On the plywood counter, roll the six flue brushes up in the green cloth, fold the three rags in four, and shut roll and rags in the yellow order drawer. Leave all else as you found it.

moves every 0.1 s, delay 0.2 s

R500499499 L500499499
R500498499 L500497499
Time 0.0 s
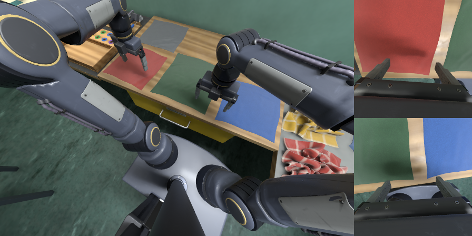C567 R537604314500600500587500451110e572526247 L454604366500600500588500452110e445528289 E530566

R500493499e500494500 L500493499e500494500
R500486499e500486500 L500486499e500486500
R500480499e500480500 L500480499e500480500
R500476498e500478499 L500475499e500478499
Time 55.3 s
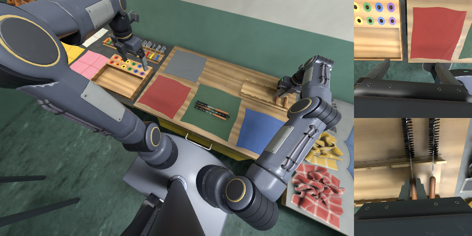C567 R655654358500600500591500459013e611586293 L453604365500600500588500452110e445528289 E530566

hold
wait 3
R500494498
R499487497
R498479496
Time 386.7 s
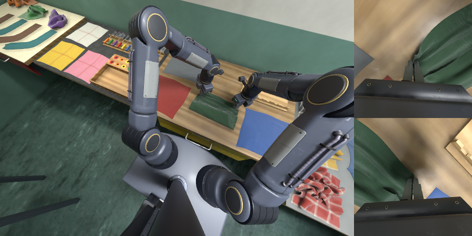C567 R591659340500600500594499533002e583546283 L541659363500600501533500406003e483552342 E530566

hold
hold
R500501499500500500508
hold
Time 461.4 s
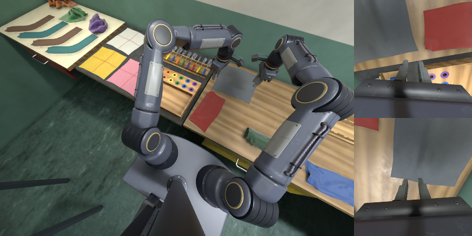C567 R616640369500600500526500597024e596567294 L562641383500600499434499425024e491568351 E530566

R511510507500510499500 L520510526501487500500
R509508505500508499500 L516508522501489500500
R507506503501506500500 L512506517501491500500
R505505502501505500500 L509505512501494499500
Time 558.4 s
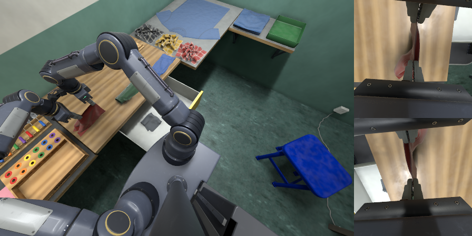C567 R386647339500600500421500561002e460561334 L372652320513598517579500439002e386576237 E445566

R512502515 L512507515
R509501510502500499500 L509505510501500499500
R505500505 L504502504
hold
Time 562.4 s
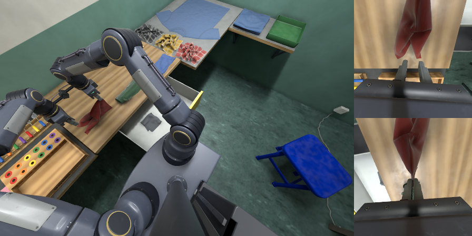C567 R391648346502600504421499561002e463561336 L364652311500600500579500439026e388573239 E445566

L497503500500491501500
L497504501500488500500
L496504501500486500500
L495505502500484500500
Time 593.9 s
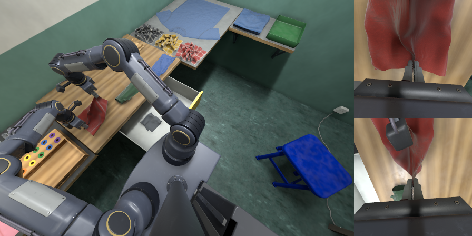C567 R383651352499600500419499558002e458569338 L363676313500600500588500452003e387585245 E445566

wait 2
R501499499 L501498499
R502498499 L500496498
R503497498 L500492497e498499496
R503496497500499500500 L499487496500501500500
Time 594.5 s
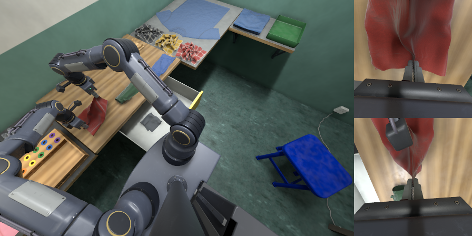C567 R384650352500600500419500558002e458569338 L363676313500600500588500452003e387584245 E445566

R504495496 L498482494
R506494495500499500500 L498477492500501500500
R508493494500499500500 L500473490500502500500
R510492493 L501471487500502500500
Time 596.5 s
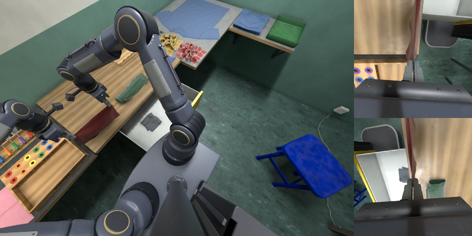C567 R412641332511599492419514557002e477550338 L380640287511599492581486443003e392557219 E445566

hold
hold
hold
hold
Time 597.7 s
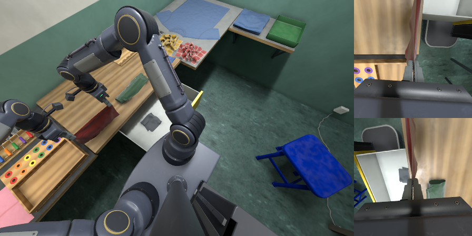C567 R412641332511599492419514557002e477550338 L380641287511599492581486443003e392557219 E445566

hold
hold
hold
hold
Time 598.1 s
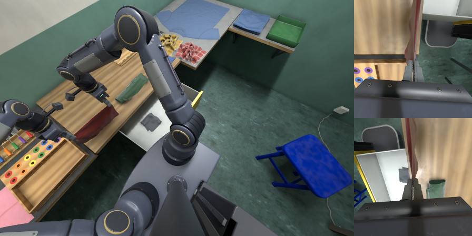C567 R412641332511599492419514557002e477550338 L380641287511599492581486443003e392557219 E445566

hold
hold
R500502501 L499503501
R498506503500500499500 L497506502
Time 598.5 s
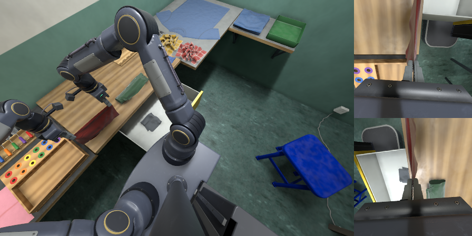C567 R412641332511599492419514557002e477550338 L380641287511599492581486443003e392557219 E445566

R495511504 L495510504499500499500
R493514505500500499500 L493513505
R490517508500500499500 L490517506499500499500
R488519509499500499500 L487519508499500499500
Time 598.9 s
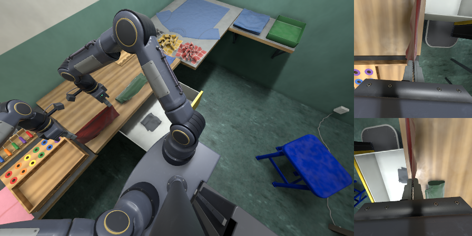C567 R410645334512599491419515557002e474553339 L378645289512599491581485443003e390560222 E445566

R487520510499500498500 L486521510499500498500
R486520511499500498500 L485521511499500498500
R485520511499500498500 L485520511499500498500
R485520512499500498500 L485519511498500499500
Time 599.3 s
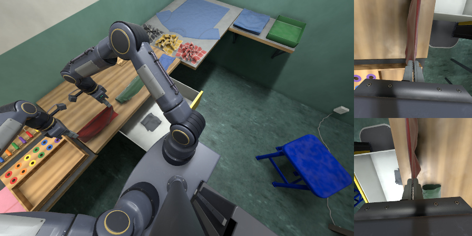C567 R404654338515598490419518557002e466561340 L372653293515598490580482443003e387569228 E445566

R485520512499500498500 L485519510498500499500
R485520511499500498500 L485519510499501499500
R486519511499500498500 L484519511499500498500
R485519511499500499500 L484519511499500498500
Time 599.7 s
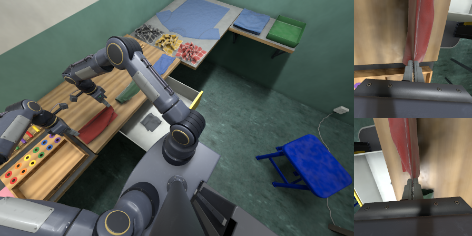C567 R397662343518598487420522556002e458573341 L365662297518598488580479444003e385579236 E445566

R485517511499500499500 L485518510499500499500
R486516511 L485516510499500500500
R488512509 L487512509
R490509508 L490509507
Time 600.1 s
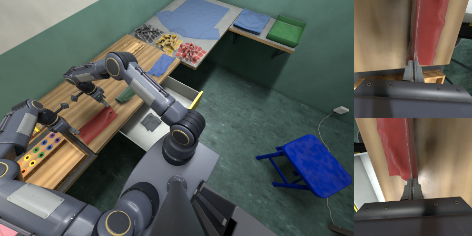C567 R390670347519597486421524556002e451585340 L358670302520597486579476444003e385590245 E445566

R493506506 L492506505
R496504504 L495504503
R499501502
R500500500
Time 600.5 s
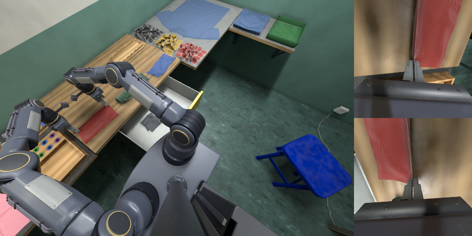C567 R387673350519597486421524556002e448592338 L355673305520597486579476444003e387597250 E445566

hold
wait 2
R502499500500500500532 L501499499500500500532
hold
hold
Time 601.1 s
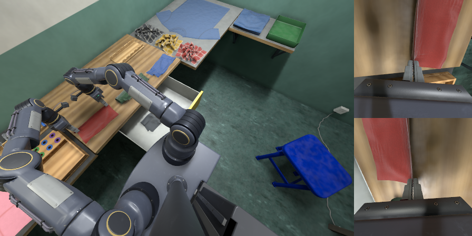C567 R386674350519597486421524556002e447593338 L354673305520597486579476444003e387597250 E445566

hold
hold
hold
hold
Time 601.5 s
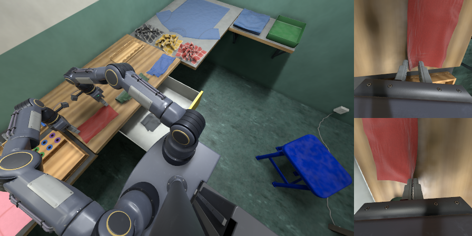C567 R386674351519597486421524556008e447593338 L354673305520597486579476444035e387597250 E445566

hold
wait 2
R501499499
R499498500 L500498500
R498496501 L498497501
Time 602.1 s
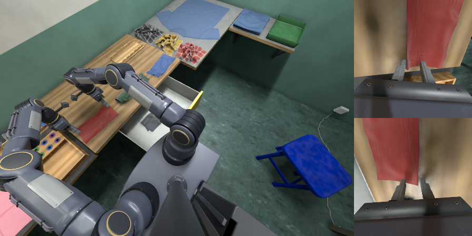C567 R386674350519597486421524556034e447593338 L354673305520597486579476444035e387597250 E445566

R498494501501501500500 L498494502501502500500
R499492501502503501500 L498491502501503500500
R500488500503506502500 L499487502502506500500
R502485498503508502500 L501486501502508500500
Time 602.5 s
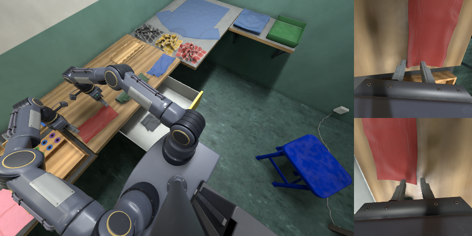C567 R385672351519597487422523558034e447592337 L353671306519597486578476442035e388598252 E445566

R504483495504510502500 L503484503503510501500
R505484491504512502500 L504483505504512501500
R506487489504514502500 L504486505504514500500
R507490487503516501500 L504491505503516499500
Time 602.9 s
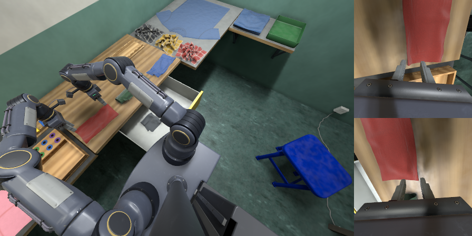C567 R386665350514598490430517569034e451583338 L353665308517598488569480431035e388593251 E445566

R508493485503517501500 L504495505503517498500
R508495483503518501500 L504495505503517498500
R509495481503518501500 L504495505503517499500
R509495480503517501500 L505495506503517499500
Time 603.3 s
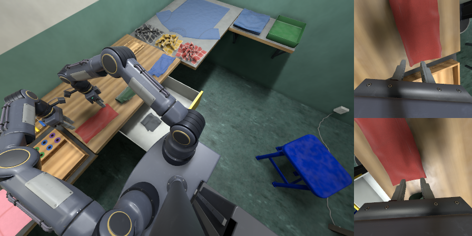C567 R389663344510599492449512585034e455573337 L354662310516598488550482415035e389593253 E445566

R509495481503517501500 L505495507503517499500
R508495481503517501500 L505496507503517499500
R507496481503518501500 L506497507503518499500
R505497482503518501500 L507498507503517499500
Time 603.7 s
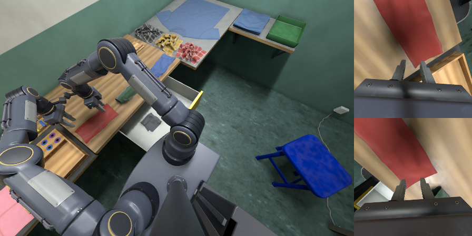C567 R392661336507600494472508596034e457564334 L356660314515598489527485405035e391593255 E445566

R503499483503518501500 L507499507503517499500
R501500482503517501500 L507500507503517499500
R500501483502517501500 L507501508503518498500
R499502484501518501500 L508502509503518498500
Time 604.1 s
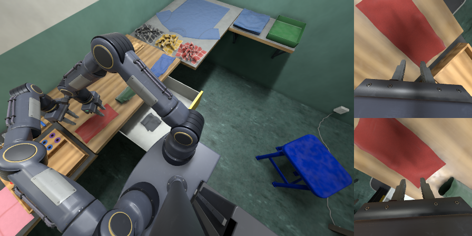C567 R393661329504600497497503600034e458559328 L358660317514598489502489401035e392593257 E445566

R497503486501518501500 L509503509503517498500
R496504485501518501500 L509504509503517498500
R495505485502518501500 L509505509503518498500
R494505486502517501500 L510505509502517499500
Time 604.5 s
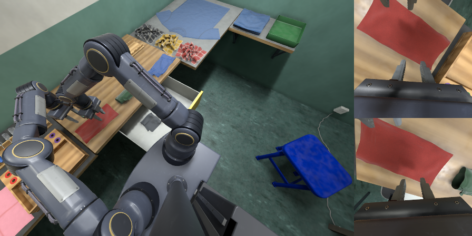C567 R392662322502600498523501597034e456558323 L361662321514598490476493403035e394596261 E445566

R493505487501516501500 L509505508502516499500
R493505488501515501500e492506492 L508505507502514498500
R496504491501512501500 L505503504502508499500
R498502494 L503500501501503500500
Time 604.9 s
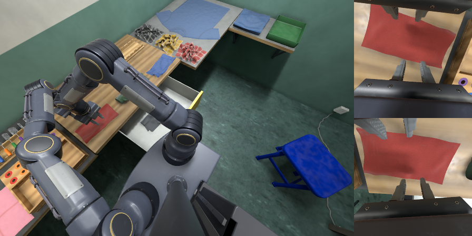C567 R389664317500600500546500589034e452559318 L365664325514598489454497411035e397599265 E445566

R500500497500502500500
hold
hold
R501503499500501500500 L502503500500501500500
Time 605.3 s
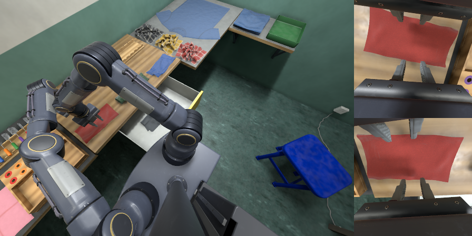C567 R388665316500600500551500586034e452559317 L365664326514598489452497413035e397599265 E445566

R501499499500500500500 L501499499500500500500
hold
hold
L502500498
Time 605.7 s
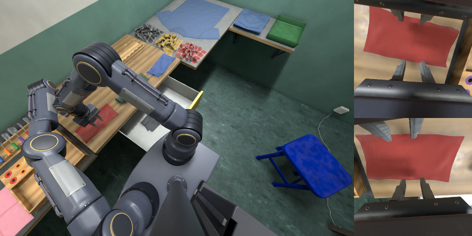C567 R388665316500600500551500586034e452559317 L365664326514598489452497413035e398599265 E445566

hold
hold
R501500498 L501499496 B501500499
R500499494500499500500 L501499492500499500500 B503500495
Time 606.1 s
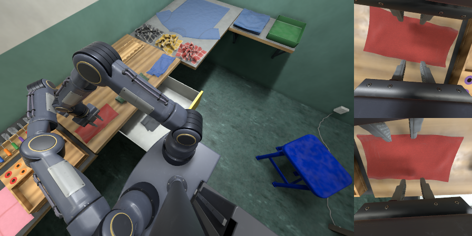C567 R388665316500600500551500586034e452559317 L365664326514598489452497413035e398599265 E445566

R500499488500498500500 L500499486500498500500 B505500490
R500499484500497500500 L499499482500497500500 B508500486
R500500480500496500500 L499498477500496500500 B510500483
R500500478500496500500 L499499474500496500500 B512500481
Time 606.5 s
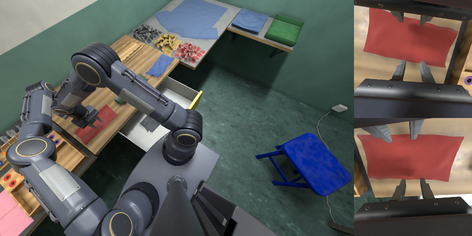C567 R388665312500600500549500587034e451559315 L365664321514598490454497411035e392594258 E445566

R501499478500496500500 L499499473500496500500 B512500479
R501498478500496501500 L500499474500496500500 B512500480
R501499480500496501500 L501499477500496500500 B510499482
R502499482500497500500 L501499480500497500500 B509499484
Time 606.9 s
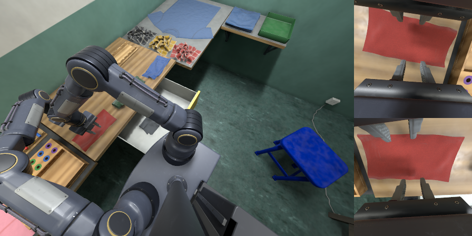C567 R388665303500600500543500590034e450558310 L364664310515598491459497409035e387586246 E445566

R502499487500498500500 L502499485500498500500 B507500487
R502499491 L501499490 B505500492
R501500496500499500500 L501499495500499500500
R501499499
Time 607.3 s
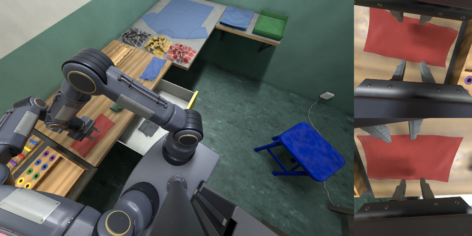C567 R389665297500600500540500591034e450557308 L364664304515598491462497407035e385583240 E445566

hold
hold
hold
R501503499500502500500 L502503501500502500500
R500507497500504500500 L503508503501504500500
